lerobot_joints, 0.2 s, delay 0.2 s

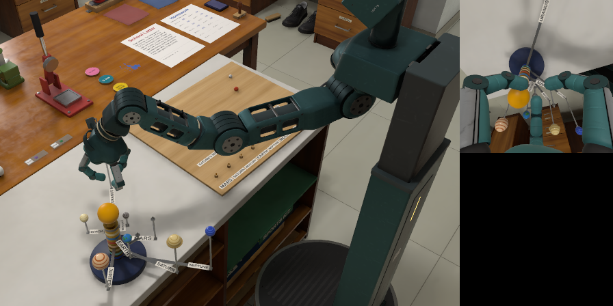R joints -60 77 53 -12 -91 -166, 418 534 239, 0 0 -100, -75 -66 0, 28, tips 0 -23 136, 19 11 136, -19 11 136. Torso joints 515. Base. Camera -352 1035 1167, 45 -57 -69, -77 -64 2
{"j1.pos": -59.7, "j2.pos": 77.3, "j3.pos": 52.7, "j4.pos": -11.8, "j5.pos": -91.4, "j6.pos": -166.0, "grip.pos": 19, "thumb_x.pos": 0.0, "thumb_y.pos": -22.5, "thumb_z.pos": 135.8, "index_x.pos": 19.3, "index_y.pos": 11.1, "index_z.pos": 136.1, "middle_x.pos": -19.3, "middle_y.pos": 11.1, "middle_z.pos": 136.2, "t1.pos": 515.0, "forward.pos": 0.0, "left.pos": 0.0, "turn_left.pos": 0.0}

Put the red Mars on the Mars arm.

{"j1.pos": -50.5, "j2.pos": 74.6, "j3.pos": 58.0, "j4.pos": -12.4, "j5.pos": -93.8, "j6.pos": -166.3, "grip.pos": 19, "thumb_x.pos": 0.0, "thumb_y.pos": -22.5, "thumb_z.pos": 135.8, "index_x.pos": 18.9, "index_y.pos": 11.2, "index_z.pos": 136.2, "middle_x.pos": -19.0, "middle_y.pos": 11.2, "middle_z.pos": 136.1, "t1.pos": 515.0, "forward.pos": 0.0, "left.pos": 0.0, "turn_left.pos": 0.0}
